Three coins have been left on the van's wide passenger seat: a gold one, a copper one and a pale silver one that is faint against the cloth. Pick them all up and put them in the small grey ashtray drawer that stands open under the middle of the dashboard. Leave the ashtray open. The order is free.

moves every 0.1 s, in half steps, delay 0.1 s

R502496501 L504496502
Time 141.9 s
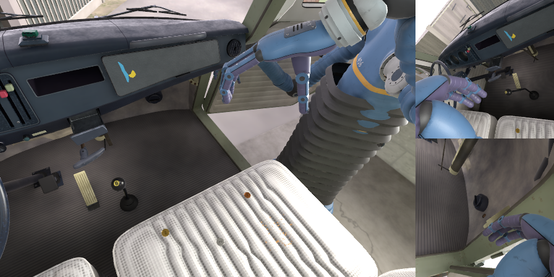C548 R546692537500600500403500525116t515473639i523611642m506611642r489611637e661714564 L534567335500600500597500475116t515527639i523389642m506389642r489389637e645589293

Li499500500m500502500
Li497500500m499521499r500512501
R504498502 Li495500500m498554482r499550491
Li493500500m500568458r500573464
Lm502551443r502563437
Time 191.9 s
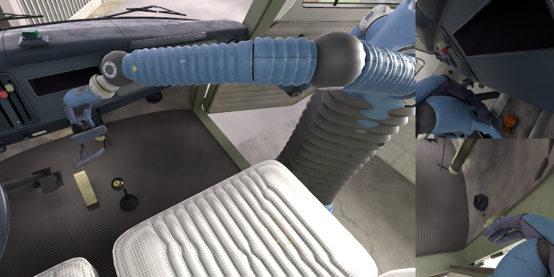C548 R546692538500600500403500525116t515473639i523611642m506611642r489611637e661714563 L421635377483599498597517516003t516472644i515441643m506465575r491467564e572559362

L504512502t500496500i500503499
L505504503t500499500i500501500m500500499
L505498503t500501500i500499500m500500499
Lm500500499
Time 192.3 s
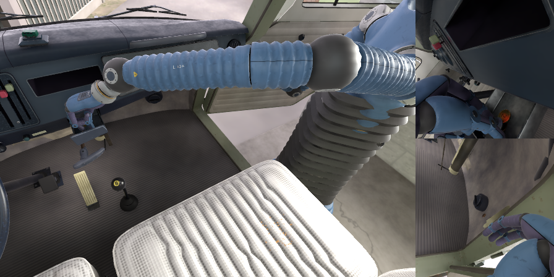C548 R546692538500600500403500525116t515473639i523611642m506611642r489611637e661714563 L421638377483599497597517516004t517472644i515441643m506465576r491467564e572560362

Lt499502500i500499500m500500499
Li500499500
Lt499506500i500497500m500500501r500500501
Lt499506500m500500502r500501504
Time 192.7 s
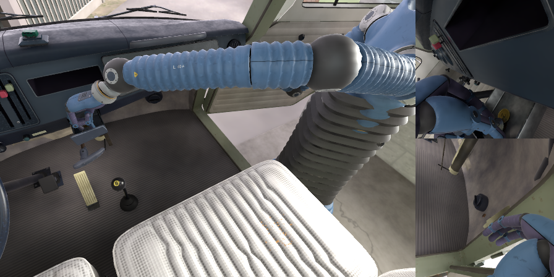C548 R546692538500600500403500525116t515473639i523611642m506611642r489611637e661714563 L421638377483599498597517516005t517473644i515439643m506465576r491467564e572560362

Li500499499m500500503r500501505
Lt499504500m501500503r500501505
hold
hold
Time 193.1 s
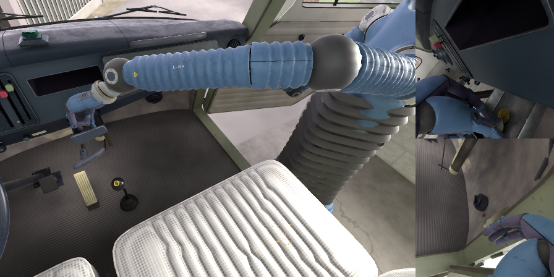C548 R546692537500600500403500525116t515473639i523611642m506611642r489611637e661714563 L421638377483599498597517516011t517478645i515438642m506466579r491469570e572560362

Lt498501500
Lt498501499m500499501
Lm500499502
hold
L504488502
L504472500
L504448500
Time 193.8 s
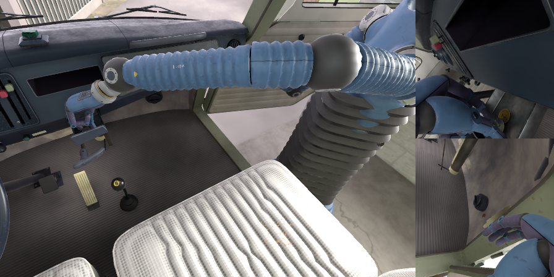C548 R546692538500600500403500525116t515473639i523611642m506611642r489611637e661714563 L421637377483599498597517516009t517476644i515438642m506466580r491469570e572560362

L507424499
L515412490t499506498i500498500e513474498
L530412475t499510498i500494500m499500502
L544432462t499513498i500491500
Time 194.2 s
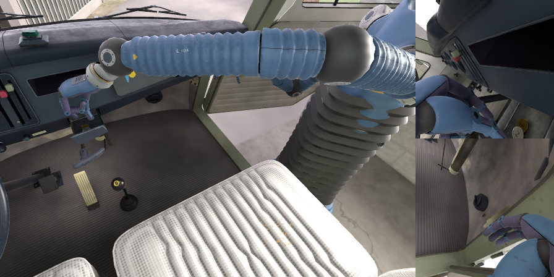C548 R546692538500600500403500525116t515473639i523611642m506611642r489611637e661714563 L422623375483598497597517516009t517476644i515437642m506466581r491469570e575554361

L550458455t499517497i500490500
L546478459t499516497i500491500
L533490470m500499500
L518494487t499510498
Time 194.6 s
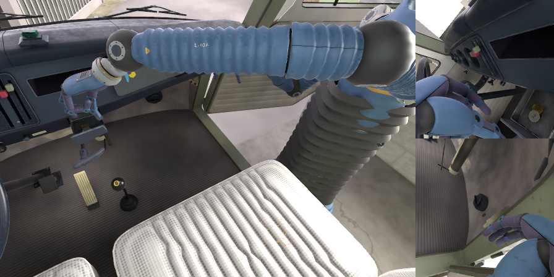C548 R546692537500600500403500525116t515473639i523611642m506611642r489611637e661714563 L432615366483598498597517516027t517487644i515424642m505466582r491469570e585547349

L509494500
L505494503t499506498m500500499
Lt499504499
hold
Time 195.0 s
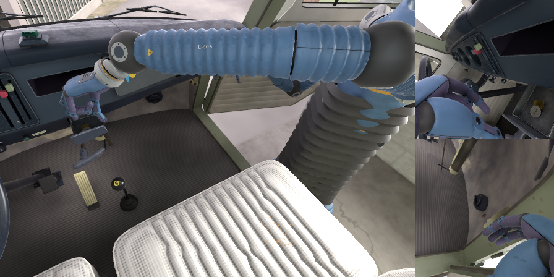C548 R546692538500600500403500525116t515473639i523611642m506611642r489611637e661714563 L432615365483599497597517516031t516491644i515423642m505465582r491469570e585547349

Lm501500499
L504496502t499503500
Lt499502500
hold
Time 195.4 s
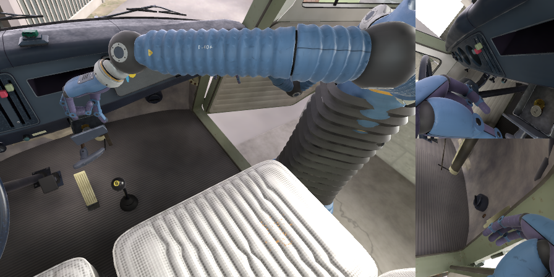C548 R546692537500600500403500525116t515473639i523611642m506611642r489611637e661714563 L433615365483599498597517516034t516494644i515423642m506465581r491469570e585547348

hold
hold
hold
hold
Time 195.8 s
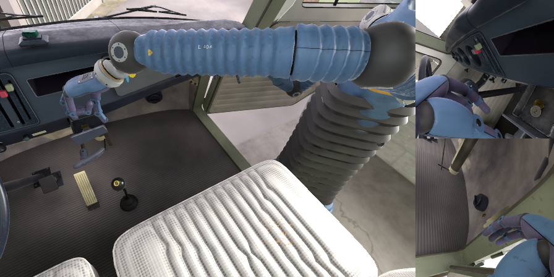C548 R546692538500600500403500525116t515473639i523611642m506611642r489611637e661714563 L433615365483599498597517516034t516494644i515423642m506465581r491469570e585547349

hold
hold
hold
hold
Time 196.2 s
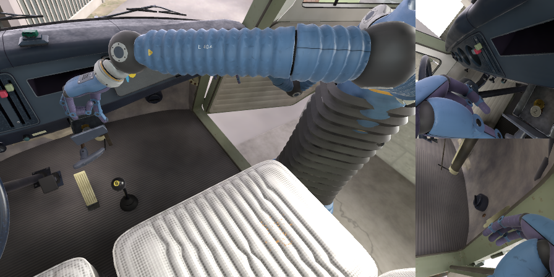C548 R546692538500600500403500525116t515473639i523611642m506611642r489611637e661714563 L433615365483599498597517516034t516494644i515423642m506465581r491469570e585547349

done
